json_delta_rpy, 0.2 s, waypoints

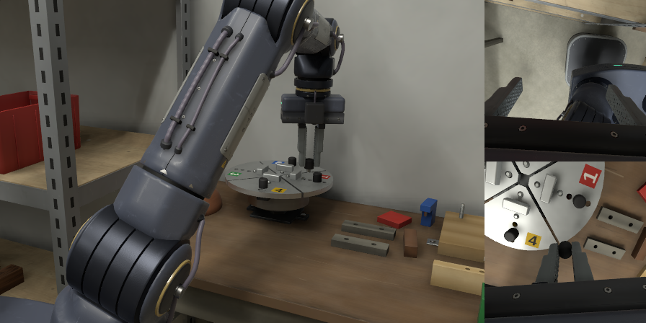R 524 -308 146, 0 0 -100, 32 -95 0, 16. L 230 267 251, 0 0 -100, 0 -100 0, 110. Base. Camera -397 -490 414, 91 31 -28, 33 -94 1

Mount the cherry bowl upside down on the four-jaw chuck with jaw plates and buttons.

{"right": {"position": {"x": 60.7, "y": 128.7, "z": -3.9}, "rotation": {"roll": -0.1, "pitch": -0.2, "yaw": -1.2}, "grip": 0.00}, "left": {"position": {"x": -0.3, "y": 0.4, "z": -0.2}, "rotation": {"roll": 0.0, "pitch": -0.1, "yaw": 0.0}}, "base": {"forward": -0.1, "left": 0.1, "turn_left": 0.0}}
